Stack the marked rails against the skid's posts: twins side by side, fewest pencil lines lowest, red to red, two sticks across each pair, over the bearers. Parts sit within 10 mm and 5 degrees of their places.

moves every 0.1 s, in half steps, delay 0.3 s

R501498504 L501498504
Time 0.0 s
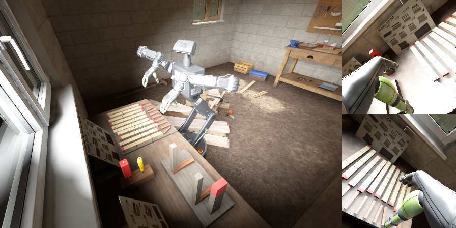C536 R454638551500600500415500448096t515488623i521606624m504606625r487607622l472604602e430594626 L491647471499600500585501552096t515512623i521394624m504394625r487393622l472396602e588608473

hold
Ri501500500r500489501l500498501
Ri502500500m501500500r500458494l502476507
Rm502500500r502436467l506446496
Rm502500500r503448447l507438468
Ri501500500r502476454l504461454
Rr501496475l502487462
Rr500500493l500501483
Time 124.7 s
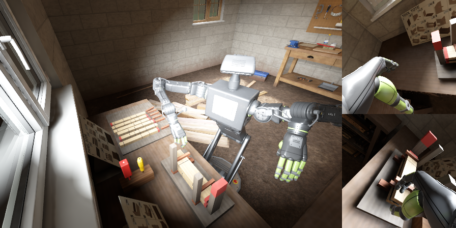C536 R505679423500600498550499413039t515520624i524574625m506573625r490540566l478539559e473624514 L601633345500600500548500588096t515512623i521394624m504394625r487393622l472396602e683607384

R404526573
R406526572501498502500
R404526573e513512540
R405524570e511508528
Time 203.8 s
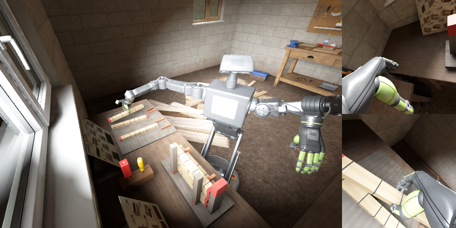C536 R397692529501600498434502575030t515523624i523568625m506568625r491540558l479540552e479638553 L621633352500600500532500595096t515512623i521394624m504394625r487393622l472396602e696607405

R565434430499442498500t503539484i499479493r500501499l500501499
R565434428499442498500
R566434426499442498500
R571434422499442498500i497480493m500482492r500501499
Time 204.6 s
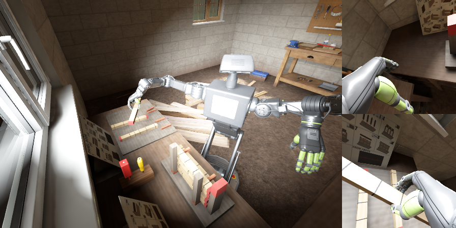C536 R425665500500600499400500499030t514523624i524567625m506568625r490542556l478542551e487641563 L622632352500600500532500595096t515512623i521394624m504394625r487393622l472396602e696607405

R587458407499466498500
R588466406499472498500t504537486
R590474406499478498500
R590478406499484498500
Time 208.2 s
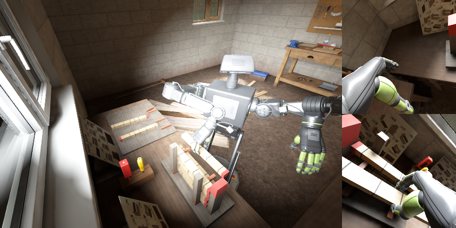C536 R534664391500600499414500449030t515523624i524567625m507568625r490543556l478542551e495606452 L622633352500600500532500595096t515512623i521394624m504394625r487393622l472396602e696607405

R498516501
R500506504t506537486i497481494
R500500504
hold
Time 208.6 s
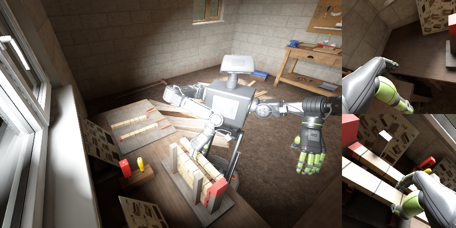C536 R531670385499600499413499450030t515523624i524567625m507568625r490543556l478542551e497609449 L622633351500600500532500595096t515512623i521394624m504394625r487393622l472396602e696607405

hold
Rt503520495i499490497m499491497
Rt500501500i501500500m500499500
Rt500498500i500502500m500502500
Rt500496500i500504500m500504500
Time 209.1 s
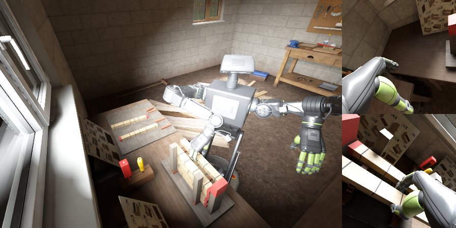C536 R531670386499600499413499450031t515522624i524568625m507568625r490543556l478542551e496609449 L622633352500600500532500595096t515512623i521394624m504394625r487393622l472396602e696607405

Rt500494500i499507500m500507500r500499502l500499501
R501496504499500503500t500496500r500498506l501498505
R504490505489500517500t500499500i500503500m500503500r500499505l500498503
R504484505481500533500t500502500r500499503l501498506
R505486507478500538500i500499500m499499500r500500502l500499504
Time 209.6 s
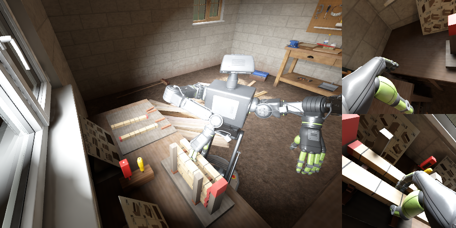C536 R531670386499600499413499450039t515518625i524572625m507572625r490542556l478542551e496609449 L622633352500600500532500595096t515512623i521394624m504394625r487393622l472396602e696607405

R501488504481500535500t500502500i500499500r500500502
R490492497488500524500r500500502l500500502
R477496490492500514500r500500502
R467498487r500500502
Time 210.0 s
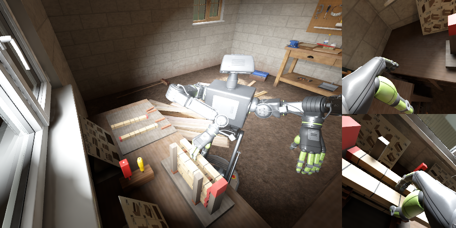C536 R531668386480597488415477452042t515518625i524575625m507575625r490541561l479539557e502606447 L622633352500600500532500595096t515512623i521394624m504394625r487393622l472396602e696607405

R470498488t500502500r500500502e494496507
R477498491r500500502
R489496498
R496498501t500502499
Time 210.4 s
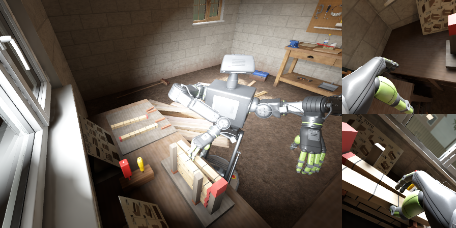C536 R527667383468593481419463454042t515518625i524574625m506574625r490541564l478539559e504605446 L622633352500600500532500595096t515512623i521394624m504394625r487393622l472396602e696607405

Rt500503499
hold
hold
R522494513497500503500
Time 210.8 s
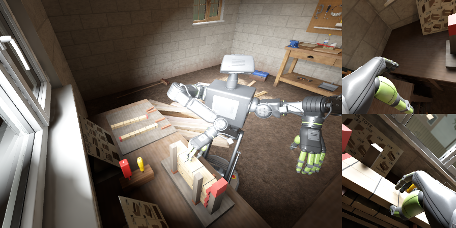C536 R524667382468593481419463454041t515518624i524574625m506574625r490541566l478539559e503604447 L622633352500600500532500595096t515512623i521394624m504394625r487393622l472396602e696607405

R550490526495498508500
R572496532494496511500t500501500e545508468
R580508531494496513500t500499500e543542456
R564532523495498510500e532566456
R539556513496498506500e531562464
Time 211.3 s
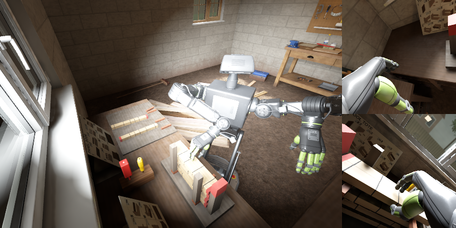C536 R531666385465591479421459454039t515521624i524574625m506575625r490541566l478539559e509605443 L622633352500600500532500595096t515512623i521394624m504394625r487393622l472396602e696607405

R517572504e524554474
R503574501e512558481
R496562500e499560487
R490546497e495548493
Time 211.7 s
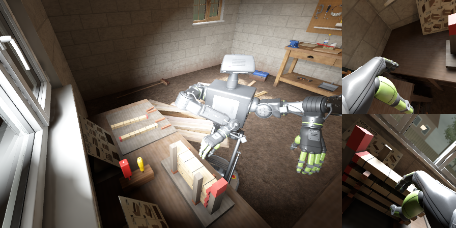C536 R542673388460588475425453454040t515520624i524574625m506574625r490541566l478539559e514615437 L622633351500600500532500595096t515512623i521394624m504394625r487393622l472396602e696607405

R493524498e495528498
Re502506499
hold
hold
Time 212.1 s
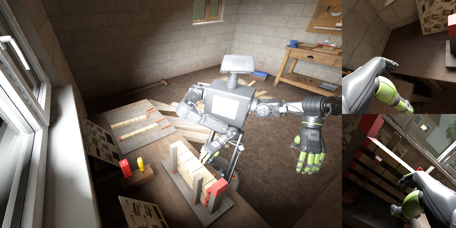C536 R542687387460588475425452454040t515520624i524574625m506574625r490541566l478539559e514626434 L622633352500600500532500595096t515512623i521394624m504394625r487393622l472396602e696607405

hold
hold
R496500501
R493500498e494510500
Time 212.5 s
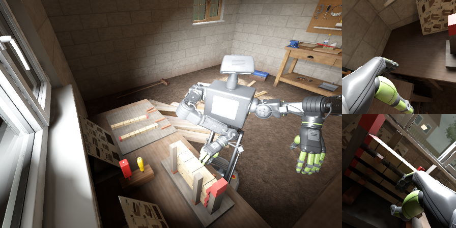C536 R542688387460588475425452454040t515520624i524574625m506574625r490541566l478539559e514627434 L622633352500600500532500595096t515512623i521394624m504394625r487393622l472396602e696607405

R490498497e490514502
R489496498e494506502
R491500499e494508502
R490498497e496506501
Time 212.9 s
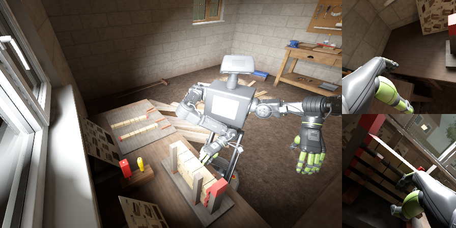C536 R541688387460588475425453454040t515520624i524574625m506574625r490541566l478539559e513628434 L622633352500600500532500595096t515512623i521394624m504394625r487393622l472396602e696607405

R490498497m501503500e496504501
Re500502500
Rm501504501
hold
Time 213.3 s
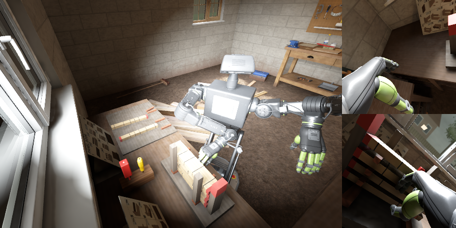C536 R539688386460588475425452454039t515520624i524574625m506572625r490541566l478539559e512629435 L622633352500600500532500595096t515512623i521394624m504394625r487393622l472396602e696607405

Rm500505501
Rm500505501
hold
Rm501506501
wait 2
R496498500m500506501
R493498498e498504501
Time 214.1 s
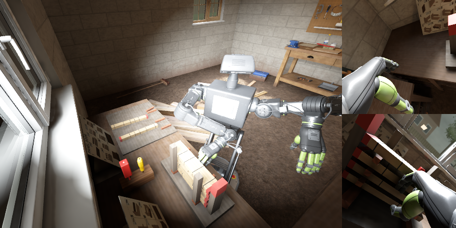C536 R539688386460588475425452454039t515520624i524574625m506573625r490541566l478539559e511629435 L622633352500600500532500595096t515512623i521394624m504394625r487393622l472396602e696607405

R491498499m500506501e494506502
Re496502501
R494498500
hold
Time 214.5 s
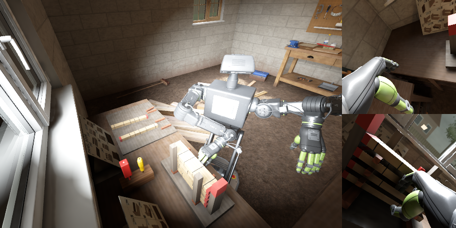C536 R538688385460588475425452454039t515520624i524574625m506574625r490541566l478539559e511630435 L622633352500600500532500595096t515512623i521394624m504394625r487393622l472396602e696607405

Rm500507501
hold
hold
hold
Rm500508501
hold
Rm499508501
hold
hold
Rm500509501
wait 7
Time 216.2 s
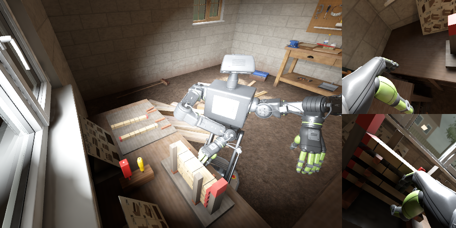C536 R538688385460588475425452454040t515520624i524574625m506574626r490541566l478539559e511630435 L622633352499600500532500595096t515512623i521394624m504394625r487393622l472396602e696607405

hold
Rm500509502
hold
hold
hold
hold
Rm499509501
hold
Rm499509500
hold
Rm500509500
hold
Rm500509501
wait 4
Rm500510502
hold
R494496500t500501501i500498500m500506502
R505490509t500504500i500495500m500497500e509488496
R522480519500498500500t500504500m500495500e523466493
R528470528504488499500t500505500i500495500e511460500
R519460533508478499500i500495500m500494499e482468513
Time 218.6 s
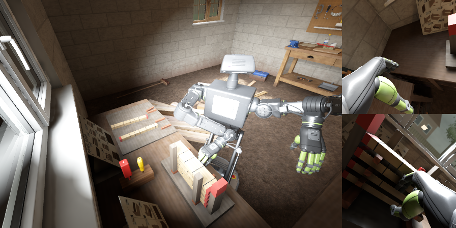C536 R539688386459588475425452454038t515521624i524572625m506576626r490541566l478539559e511629435 L622633352500600500532500595096t515512623i521394624m504394625r487393622l472396602e696607405

R505446535512466498500t500503500m500495500e452458531
R493436533516456496500t500501500i500499500m500498500e438430551
R483430528518450495500t500509498i500496499m500496499r500500499l500500499e427418573
R474432523519448495500t500501500i500499500m500499500r500499500l500500501
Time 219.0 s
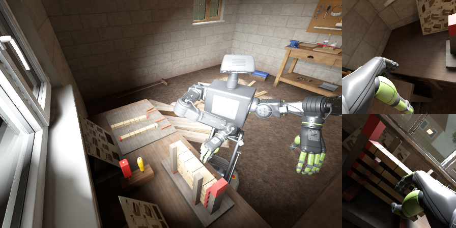C536 R543681391463589474431455444028t515525624i524567625m506568625r490541566l478539559e511623436 L622633351499600500532500595096t515512623i521394624m504394625r487393622l472396602e696607405

R469430514519448493500t500506499i500496499m500496499r500500499l501500500e404468603
R462430508518448495500t500498501i500502500m500501500r500500501l501500501e408488608
R453436507518446495500m500501500e419496614
R449438511518446495500i500503501
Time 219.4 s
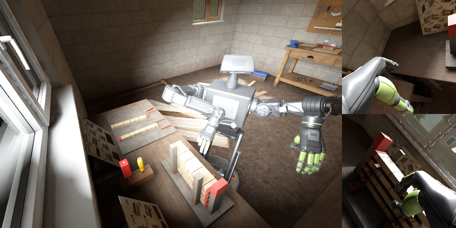C536 R539667396476594474456466417020t515530624i524564625m506565625r490540565l478539559e495609451 L622633352500600500532500595096t515512623i521394624m504394625r487393622l472396602e696607405

R439452530518448495500
R427468551518448495500
R421488573513452495500
R416508588511458496500
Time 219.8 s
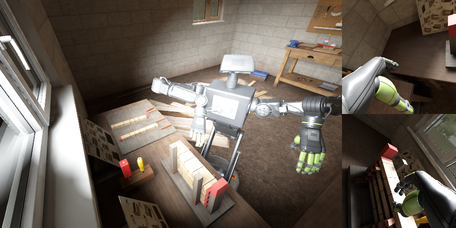C536 R530653398488597480492479403022t515529624i524566625m506565625r490540566l479539560e477607475 L622633352499600500532500595096t515512623i521394624m504394625r487393622l472396602e696607405

R419524595512466498500
R422534598510472498500
R429540600508476499500
R433544600508478499500
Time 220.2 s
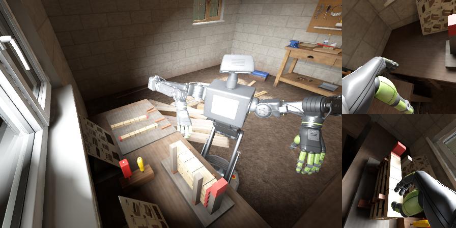C536 R513653414496599487524488404022t515528624i524566626m506565625r490540566l479539560e467617503 L622633352499600500532500595096t515512623i521394624m504394625r487393622l472396602e696607405

R438546603508480499500
R443546603508482499500
R449548607506484500500
R456550609504486500500
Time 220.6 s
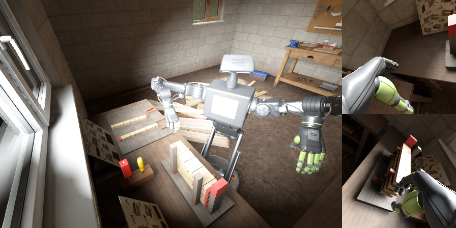C536 R496663438500600493541493409022t515528624i524566626m506565625r490540566l479539560e469631535 L622633352500600500532500595096t515512623i521394624m504394625r487393622l472396602e696607405

R467552609504488500500e561532588
R475554608504492499500e567534579
R484556611504494499500e574530577
R493556610e583524573
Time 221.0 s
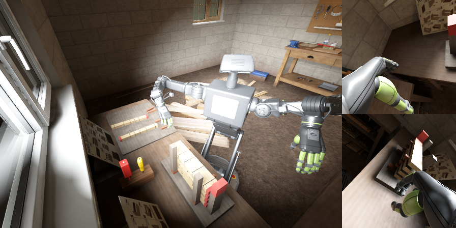C536 R487672459501600496549496413022t515528624i524566626m506565625r490540566l479539560e477636551 L622633352500600500532500595096t515512623i521394624m504394625r487393622l472396602e696607405

R500560611503498501500e593524570
R504558612e598522561
R506560605e591516547
R504562595e580510536
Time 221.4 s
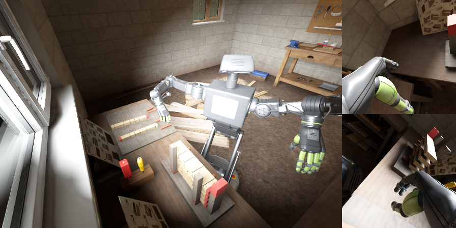C536 R483685483501600497552497415022t515528624i524566626m506565625r490540566l479539560e494643569 L622633352500600500532500595096t515512623i521394624m504394625r487393622l472396602e696607405

R502558568e555508522
R500546534
R499528509
hold
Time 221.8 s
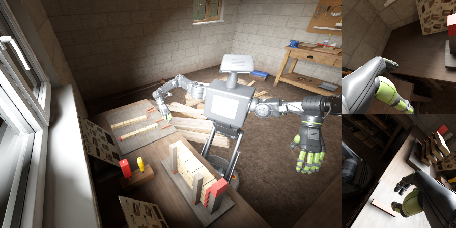C536 R484699505501600497552497415022t515528624i524566626m506565625r490540566l479539560e514647580 L622633352499600500532500595096t515512623i521394624m504394625r487393622l472396602e696607405

R499500498
hold
hold
hold
